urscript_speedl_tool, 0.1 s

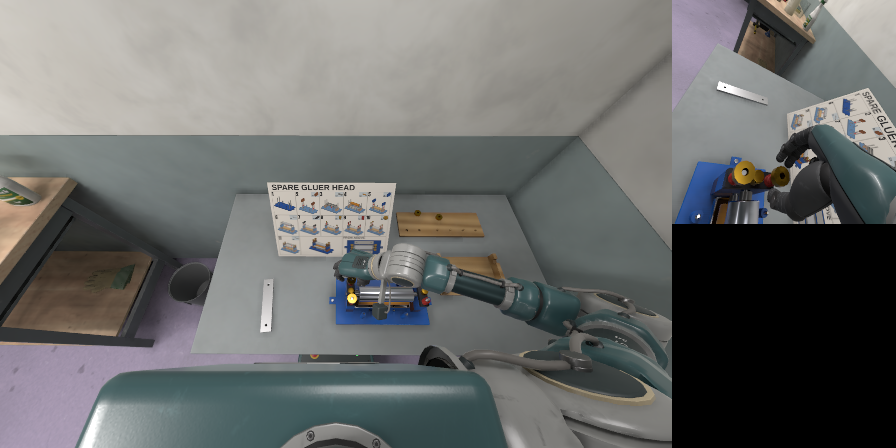R 42 633 186, 1 100 0, -91 1 40, 35, tips 15 22 124, 23 71 125, 7 71 125, -10 42 63, -21 38 57. Base. Head 0 60. Camera 795, 0 86 50, 100 0 0

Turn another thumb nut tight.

speedl(in_tool([0.000, 0.000, 0.000, -0.03, -0.02, -1.69]), a=5)
rq_move(163)
set_thumb([0.000, 0.000, 0.000])
set_index([0.000, 0.000, 0.000])
set_middle([0.000, 0.000, 0.000])
set_ring([0.000, 0.000, 0.010])
set_little([0.000, 0.000, 0.000])
set_base([0.000, 0.000, 0.00])
set_head([0.00, 0.00])
